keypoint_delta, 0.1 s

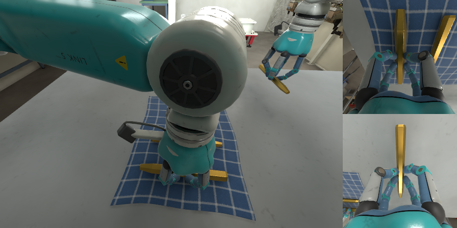R 327 216 392, -2 100 1, 69 2 -72, 14, tips 0 -11 122, 17 0 121, 0 16 122, -12 0 122. L 22 262 106, 0 100 -1, -63 1 78, 21, tips 0 17 121, 16 0 122, 0 -17 122, -19 0 121. Base. Head 6 45. Camera 1168, 0 71 71, 100 0 0

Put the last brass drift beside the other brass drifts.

R499499499510500490490499510t498516490i471503477m493466474r529503478 L500498500509501488491501511t500482490i469496476m500532476r532496477 B500500500
